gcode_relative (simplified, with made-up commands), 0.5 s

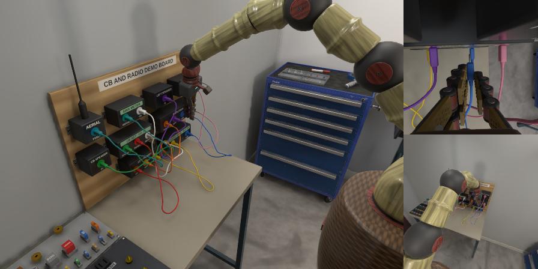R 827 -20 231, 20 -21 -96, 10 -97 23, 10. Camera 138 736 743, 55 -66 -52, -77 -64 1

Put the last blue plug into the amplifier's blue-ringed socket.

G91 G1 X1.9 Y-0.1 Z-1.8 A0.0 B0.0 C0.0 S0.1
